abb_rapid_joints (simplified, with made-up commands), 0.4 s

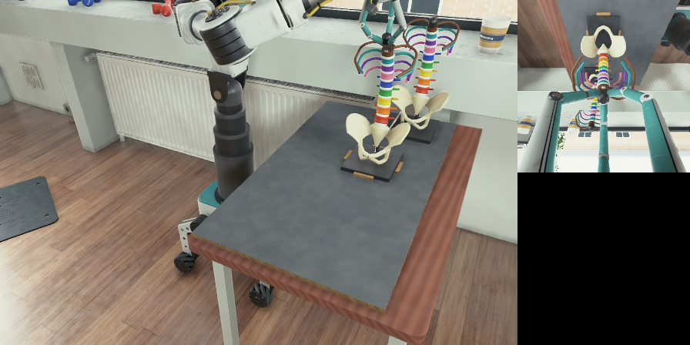R joints 101 45 -71 82 -64 93 74, 571 -95 1146, 0 53 -85, -86 43 26, 18, tips 0 -15 199, 12 7 199, -15 9 199. Torso joints 292. Base. Camera 824 -1169 1451, -43 71 -55, 87 50 -4
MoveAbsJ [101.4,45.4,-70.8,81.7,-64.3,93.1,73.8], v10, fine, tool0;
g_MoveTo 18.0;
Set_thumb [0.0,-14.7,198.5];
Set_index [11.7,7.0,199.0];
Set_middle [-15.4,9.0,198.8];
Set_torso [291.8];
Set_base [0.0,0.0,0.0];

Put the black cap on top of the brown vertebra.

MoveAbsJ [100.6,45.4,-70.7,82.6,-64.4,91.9,74.2], v30, fine, tool0;
g_MoveTo 2.7;
Set_thumb [0.0,-2.6,194.4];
Set_index [-5.5,-1.9,192.0];
Set_middle [3.4,-2.1,191.0];
Set_base [-0.1,0.0,0.0];
